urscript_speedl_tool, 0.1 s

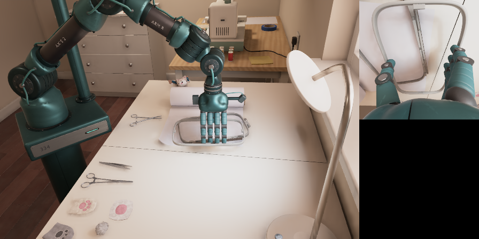R 78 577 856, 0 100 -1, -8 -1 -100, 120, tips 0 -67 147, 35 73 147, 12 73 147, -12 69 148, -35 74 147. Camera 634, -4 53 85, 100 7 0

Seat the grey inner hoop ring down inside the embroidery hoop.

speedl(in_tool([0.033, -0.138, 0.023, -0.01, 0.00, -0.34]), a=5)
rq_move(0)
set_thumb([0.000, 0.000, 0.000])
set_index([0.000, 0.000, 0.000])
set_middle([0.000, 0.000, 0.000])
set_ring([0.000, 0.010, -0.010])
set_little([0.000, 0.000, 0.000])
